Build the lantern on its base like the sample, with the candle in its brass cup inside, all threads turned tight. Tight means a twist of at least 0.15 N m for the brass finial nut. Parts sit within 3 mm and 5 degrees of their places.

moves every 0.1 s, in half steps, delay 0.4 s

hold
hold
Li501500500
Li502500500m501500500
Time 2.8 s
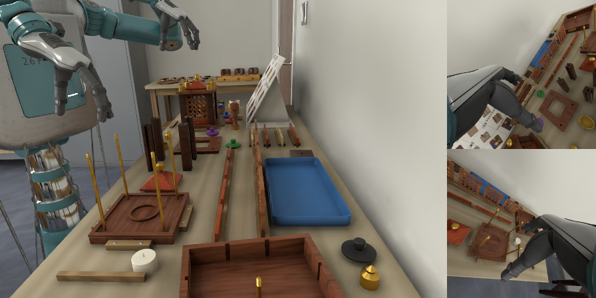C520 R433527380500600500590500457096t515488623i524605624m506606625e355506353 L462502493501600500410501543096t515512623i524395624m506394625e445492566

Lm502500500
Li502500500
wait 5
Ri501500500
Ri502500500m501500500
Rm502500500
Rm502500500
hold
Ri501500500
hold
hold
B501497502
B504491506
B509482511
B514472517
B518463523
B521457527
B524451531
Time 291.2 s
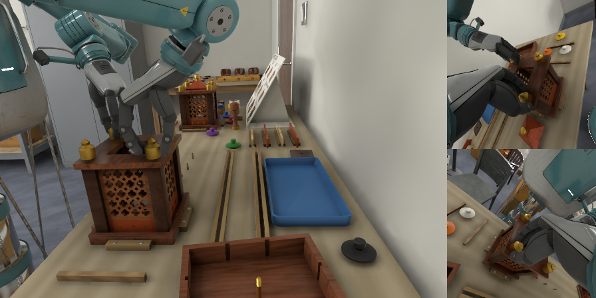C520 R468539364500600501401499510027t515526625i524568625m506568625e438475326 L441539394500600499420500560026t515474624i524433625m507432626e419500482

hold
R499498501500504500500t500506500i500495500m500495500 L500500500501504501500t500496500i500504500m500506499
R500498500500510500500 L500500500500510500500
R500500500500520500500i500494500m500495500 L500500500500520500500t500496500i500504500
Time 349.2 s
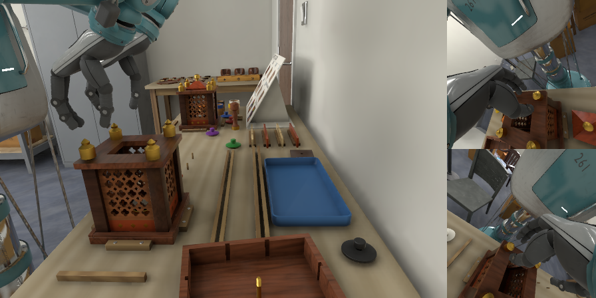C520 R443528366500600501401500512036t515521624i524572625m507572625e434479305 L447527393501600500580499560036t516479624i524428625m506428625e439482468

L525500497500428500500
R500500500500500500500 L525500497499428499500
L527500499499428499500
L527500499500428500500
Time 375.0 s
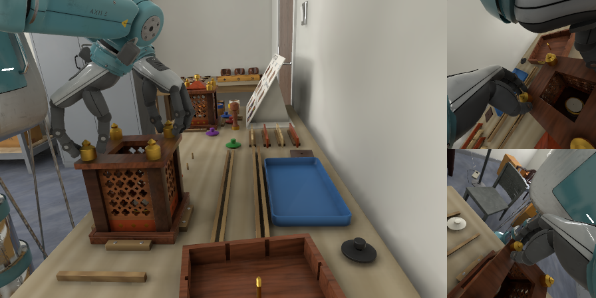C520 R440539366500600500401500490022t515528624i524565626m506566626e434482311 L469539392500600500409500542024t515472624i524433625m507433625e425500472

R501500499500582500500t502519494i498489496m500491496 L500500500499582501500t501485495i499508498m500505497e522448526
R501500499500556500500t503519494i498488496m499490496 L500498500497554500500t501483494i499509497m499507496e524454513
R501500501500538500500 L500498500500536500500t501483494i499509497m499508496e523460506
R501500501501532499500 L501498499500532500500t501482495i499510497e521464502
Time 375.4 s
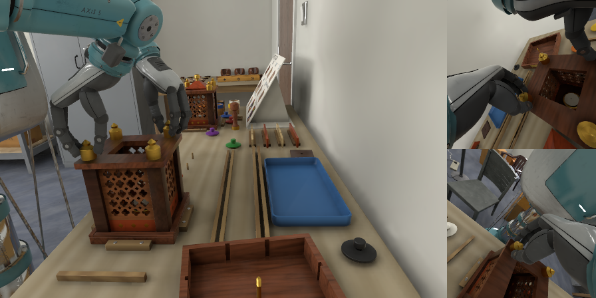C520 R440539366500600500401500516018t515530624i524563626m506564626e432482305 L469539392500600501423500564021t516472625i524436625m507437626e426496476

R500500500501530499500t503518494 L501498499500532500500m500508497e518468499
R500500500500530500500 L500496500499532501500t500482494e518470496
R500500500500532500500t503516495i498489497m500493497 L500498500499532501500e518472493
R501500499500542500500t502512497i498491498m501495498 L503498500500542500500
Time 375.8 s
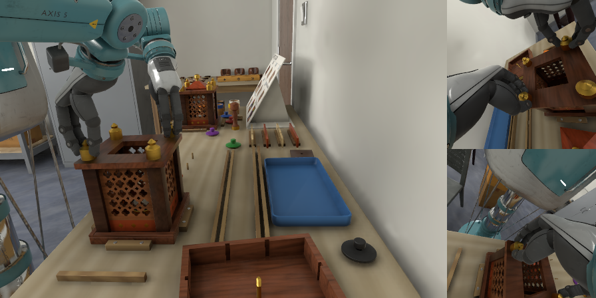C520 R440539366500600499419500558016t515531624i525562626m506562625e427485294 L469539392500600501459500591017t516469624i524437625m506437625e431486480

R501500499500566500500 L503498500501566499500t501482494
R501500499500586500500e457500442 L501498499500586500500
R500502497501598499500t502513496i498491497m500494498 L501496499499600501500
R499502499501606499500t503514495i498490496m499493497e435534457 L501496499499608501500
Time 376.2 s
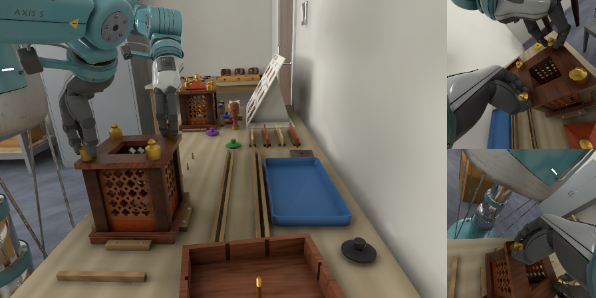C520 R440539366500600500434500575016t515531624i525562626m505562625e424485289 L469539392500600500481500598017t516469624i524438625m506437625e435480479

R499502499500610500500t503514496e430558477 L501496499500612500500
R499502499500612500500 L501496499500612500500
R500500500500614500500t503516495i497490497m500493497 L501496499501614501500
R500500500500616500500t503518494i497489497m500492497 L500496497503616500500e511472374
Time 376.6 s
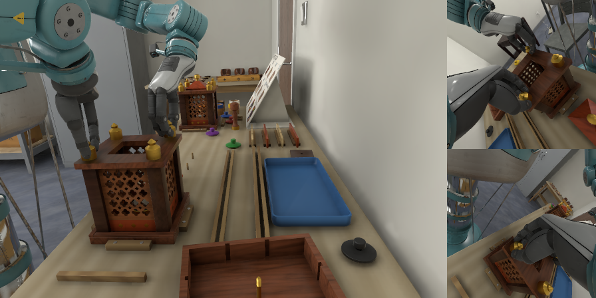C520 R440539366500600499484501599017t515530624i525562626m507563625e416486279 L470539392500600501536499593017t516469624i525437625m506437625e440479469

R500500500501606499500t503519494 L499496499501606499500
R500500500501590499500 L500496500501590499500
R500500500500560500500t503518494m500493497 L500496500503560500500
Rt503516495i498490496m500494497
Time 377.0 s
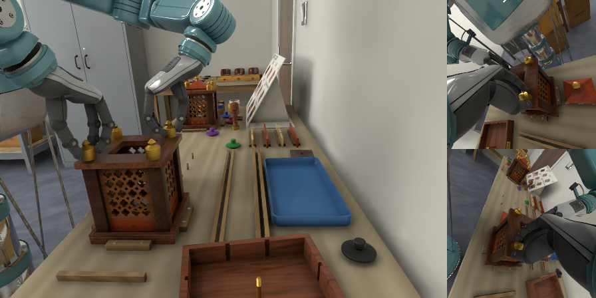C520 R440539366500600499559501581016t515530624i525561626m506562625e404498277 L470539392500600499592500540017t516469624i525437625m506437625e445477447

R500500500499506499500t503512497i498492497m500496498
hold
hold
R500498500499496501500t501508498i499494499m500497499 L500494500500498500500t500489497i498507498m500506498
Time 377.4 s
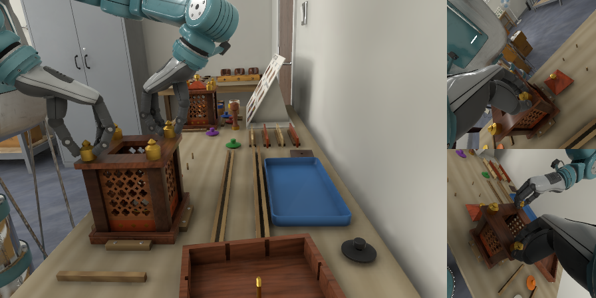C520 R440539366500600501595500531016t515530624i524562626m506562625e399510289 L470539392500600499598500478017t516469624i525437625m506437625e445474430

R500498500499490501500t500502500i500499500m500499500 L500494500500492500500t500497500i500502500m500501500
R500500500500478500500t500499500i500501500m500501500 L500496500500478500500t500501500i500499500m500499500
R500502500500462500500t500499500m500502500 L500498500500462500500t500501500i500499500m500499500
R500502500500430500500t500498500i500502500m500502500 L500502500500432500500t500502499i500498499m500498499e505508559
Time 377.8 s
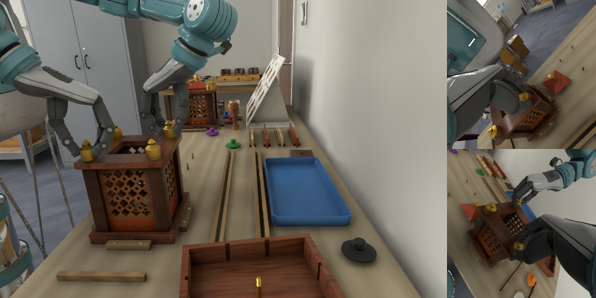C520 R440539366501600500596499528017t515530624i524562626m506562625e399511290 L470539392500600500597500476017t516469624i525437625m506437625e445474429

R500502500500402500500t500498500i500502500m500503500 L500502500500402500500t500502500i500497500m500498500
R499500499500386500500t500497500i500504500m500503500 L500502503500386500500t501503500m500498500
R500500500501384501500t500498500 L499502504500382500500t501502500i500498500e482520627
R503498500501386501500 L499502504500384500500t500501500i499499500m500499500
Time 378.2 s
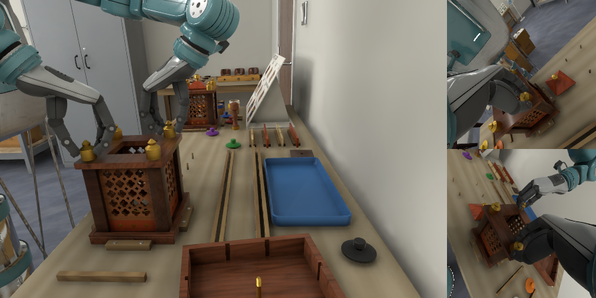C520 R440539366500600500591500542020t516528625i525563626m506563625e400508286 L470539392500600500600500491020t515471624i525436626m506435625e446474432

R503498500501388501500 L499502501497388500500t499501500
R501498501501392501500i499501499m500501500 L499502501497392500500
R501498501501398501500 L499502501499398499500e471494582
R500500500501402501500m501501500 L497502500500402500500
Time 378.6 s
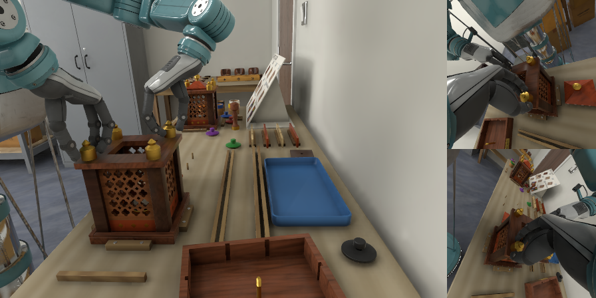C520 R439539366500600499537501593026t516525625i525567626m506567625e407494276 L470539392501600501579499561025t516473624i525433626m506433625e445478454

R499500501500404500500t500501500 L496502499499406501500e467522543
R499498501500404500500 L496500496497406500500e452566522
R499500501499396499500 L497502497499396499500e442598498
R501500501499390499500i500499500 L501500501500388497500
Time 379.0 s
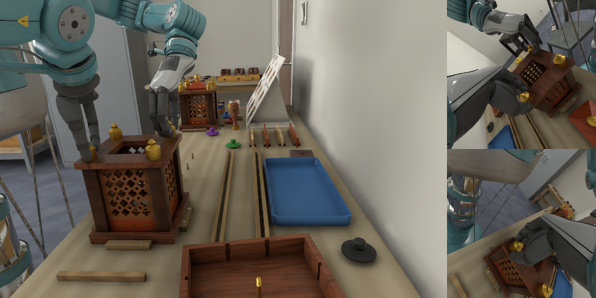C520 R440539366500600500462500593027t515525625i524568625m506568625e419487282 L470539392501600502514498599027t515474624i524432626m506433625e438479474

R501500501500400500500 L503500503500396497500
R500500500500420500500e526480564 L503498500500416497500
R500500500499452499500 L501500499500450500500
R501500499499482499500
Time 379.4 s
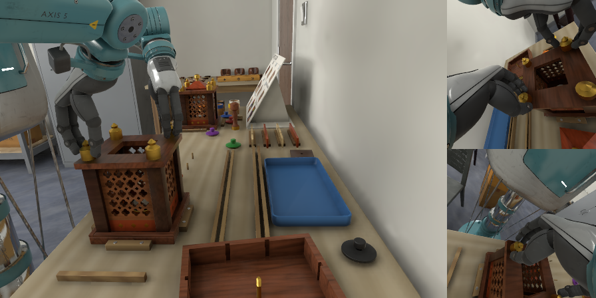C520 R440539366500600500411500546027t516526625i524568625m507568625e429484297 L469539392500600501448499585027t515474624i524432626m506433625e429489479

hold
hold
hold
R499498501500504500500t500506500i500496500m500495500 L499500501500504500500t500495500i500506500m500505500
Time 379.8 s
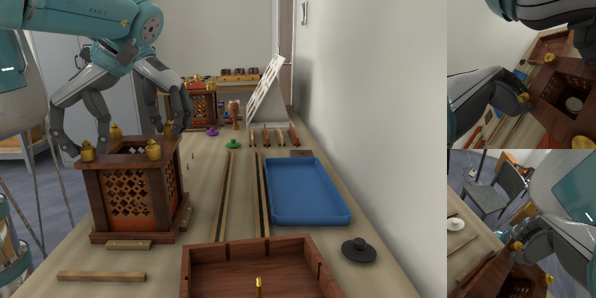C520 R440539366500600500400500490027t516526625i524567625m507568625e434481310 L470539392501600500409501542027t515474624i524432626m506433625e425499472

R499498501500510500500 L499498501500510500500
R500500500500522500500i500496500m500495500 L500500500500522500500i500506500m500505500
R500502500500538500500t499500500m500499500 L500502500500536500500t500499500i500502500m500501500
R500502500500566500500t500508497i500497499m499496498 L500502500501566501500t500493498i499504498m500503498
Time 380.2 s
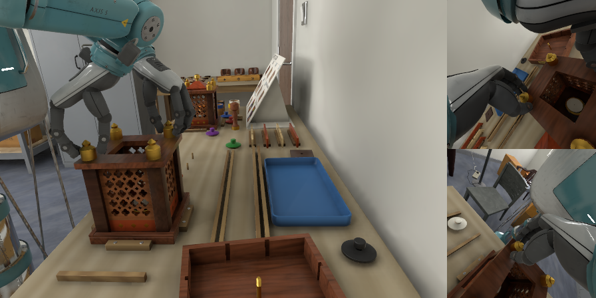C520 R440539366500600500401500489026t516526625i524567625m507568625e434481311 L470539392500600500409500541027t515474624i524432626m506433625e426499472

R501502499500592500500t502515495i499494498m499493497e471512425 L500502500501594501500t501485495i498507497m500506497
R500500497500602500500t503521493i498492497m499491496 L500500500499604501500t501481493i498510496m500509496e536428526
R499500499500598500500 L500498500499598501500t501482494m500508497e548414509
R499500499503594500500i498491498 L501498501499594501500e548428486
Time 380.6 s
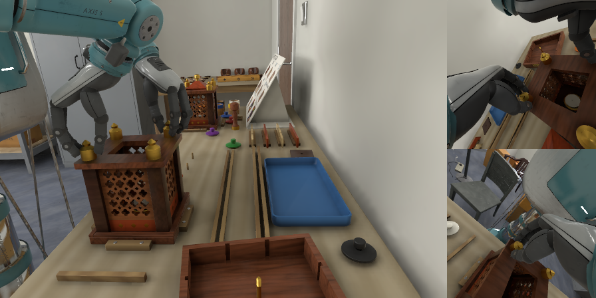C520 R440539366500600500401500510020t515529625i524564625m507564626e433482307 L469539392501600500419500559020t515471625i524437626m506436626e426497475

R499498499503594500500 L503498500500592500500m500508497
R500500500500594500500i499491497 L503496500499594501500
R499500501500600500500 L501496499499602501500
R499500501500606500500e434536458 L501496499499608501500
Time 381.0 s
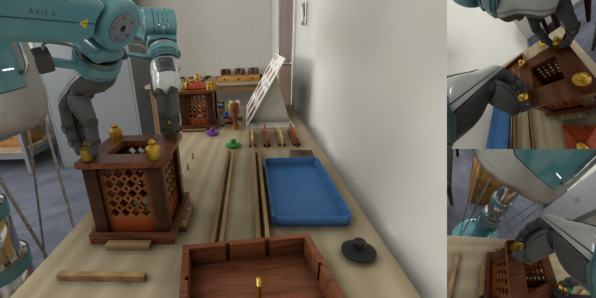C520 R440539366500600499431501572017t514532624i523564625m506563625e426484292 L469539392500600501477499597017t516469624i524437625m506437625e433483480

R499500501501610501500e424566479 L501496499500612500500
R497500500500612500500 L500496497500614500500
R500500500500614500500 L499496499501616501500
R501500501501616499500 L499496499501616501500e511472374
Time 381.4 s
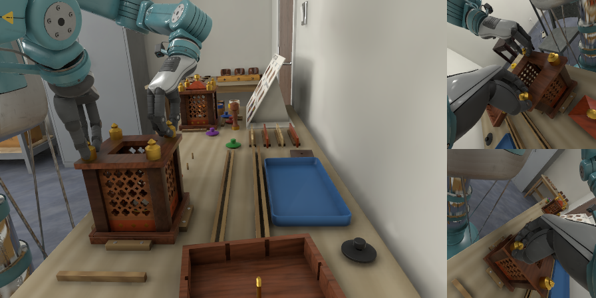C520 R440539366501600499493501600017t514532624i524564625m506563625e416486279 L470539392501600500544499590017t517469624i524437625m506437625e440480469

R501500501501608499500 L499496499503606500500t499483495
R501498501500592500500 L499496499503590500500
R501498501499560499500 L499496499503560500500
R503498500499526499500
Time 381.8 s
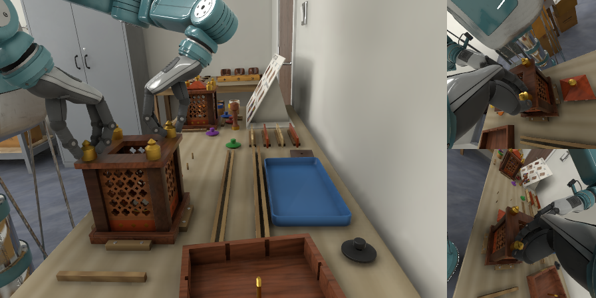C520 R440539366499600500567501575017t514532624i524564625m506563625e403499278 L470539392500600499595500530017t517469624i524437625m506437625e445477447

hold
L499496501500502500500
R501500501t504519494
hold
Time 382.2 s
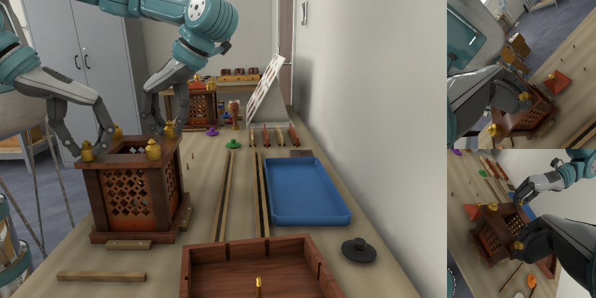C520 R439539366500600501596499529017t514532624i524564625m506563625e398511290 L470539392500600500597500477017t516469624i524437625m506437625e445474429

Rt503512496i499494498m500495498 L499496499501498501500t499489497i499506499m500506498
R501498501499496501500t500503500i500499500m500499500 L500494500501496501500t500497500i500501500m500501500
R501498501499488501500t499500500i500501500m500501500 L500494500500490500500t500501500i500499500m500499500
R501500501499476501500t499499500i500502500m500502500 L500498500500476500500t500501500i500499500m500499500
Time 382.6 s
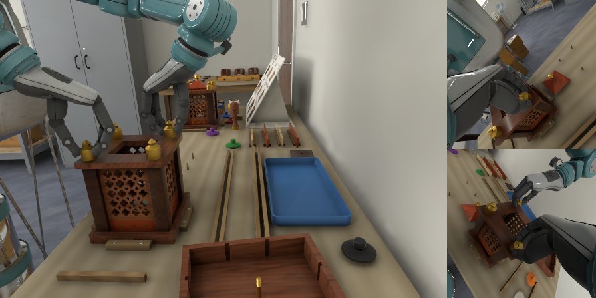C520 R439539366500600501596499528017t515531624i524564625m506562625e397512290 L470539392501600500597499476017t516469624i524437625m506437625e445473429

R500502500499456499500t500499499i500502500m500503500 L500502500500456500500t500502499i500498499m500498499
R501502499500424500500t500499499i500503500m500503500 L500504500500424500500t500502500i500498500m500497500e505512568
R501502499499396501500t500499499i500501500 L499502501500398500500i500497500
R501502499499384501500t500499500i500499500 L500502503500386500500t500502500i500498500
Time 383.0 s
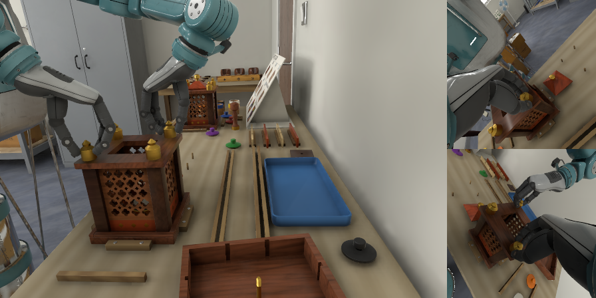C520 R440539366500600500594500533020t515529625i524565625m506563625e398511290 L470539392500600500598500481020t516471625i524436626m506436626e445473430

R500500500500384500500t500498500i500499500 L500500503499384499500e482520627
R501498499501386501500i500500501m500501500 L499500501499384499500
R501498499501388501500i500501500 L499500501497388500500
R501498501501392501500i500501500 L499502501497394500500e466502594
